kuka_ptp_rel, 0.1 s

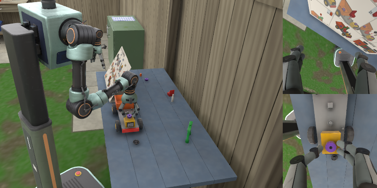R joints -15 4 118 5 -103 30, 331 -252 924, 0 0 -100, 88 -47 0, 34, tips 0 -26 146, 12 25 146, -12 25 147. L joints 20 16 88 15 -108 89, 515 335 990, 0 0 -100, 0 -100 0, 126, tips 0 75 145, 12 -74 147, -12 -74 147. Torso joints 883. Base. Camera -454 -1174 1778, 59 62 -51, 74 -67 4

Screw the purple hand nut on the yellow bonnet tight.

R: PTP_REL {A1 0.47, A2 0.15, A3 -0.48, A4 0.20, A5 -0.45, A6 -12.37}
R: GRIP(33.8)
